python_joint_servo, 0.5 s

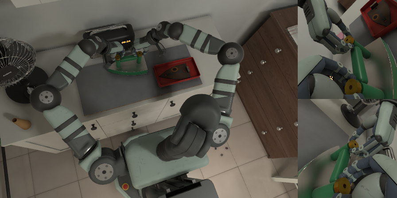R joints 123 28 59 88 35 -33 -85, 541 -64 144, 0 -1 -100, 30 95 -1, 20, tips 11 23 104, 20 55 105, 5 55 105, -8 34 51. L joints 117 28 69 86 43 -27 -84, 549 47 145, 0 -1 -100, -38 92 0, 20, tips 13 -22 104, 20 -55 106, 5 -55 105, -8 -34 50. Torso joints 630. Base. Camera 41 135 1016, 28 -18 -94, -30 -95 10
right.servo_j([2.147, 0.494, 1.032, 1.532, 0.607, -0.577, -1.489])
right.gripper.move(0.020)
right.move_thumb(0.011, 0.023, 0.104)
right.move_index(0.020, 0.055, 0.105)
right.move_middle(0.005, 0.055, 0.105)
right.move_ring(-0.008, 0.034, 0.051)
left.servo_j([2.047, 0.493, 1.212, 1.505, 0.757, -0.463, -1.471])
left.gripper.move(0.020)
left.move_thumb(0.013, -0.022, 0.104)
left.move_index(0.020, -0.055, 0.106)
left.move_middle(0.005, -0.055, 0.105)
left.move_ring(-0.008, -0.034, 0.050)
torso.move(0.630)
base.move(0.000, 0.000, 0.000)

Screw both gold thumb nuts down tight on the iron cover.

right.servo_j([2.228, 0.376, 1.113, 1.789, 1.009, 0.053, -0.372])
right.gripper.move(0.005)
right.move_thumb(0.016, 0.037, 0.100)
right.move_index(0.019, 0.050, 0.104)
right.move_middle(0.005, 0.050, 0.103)
right.move_ring(-0.008, 0.034, 0.048)
left.servo_j([2.041, 0.101, 0.780, 0.905, 0.514, -1.409, -2.228])
left.gripper.move(0.005)
left.move_thumb(0.013, -0.036, 0.100)
left.move_index(0.019, -0.048, 0.104)
left.move_middle(0.005, -0.050, 0.103)
left.move_ring(-0.008, -0.035, 0.048)
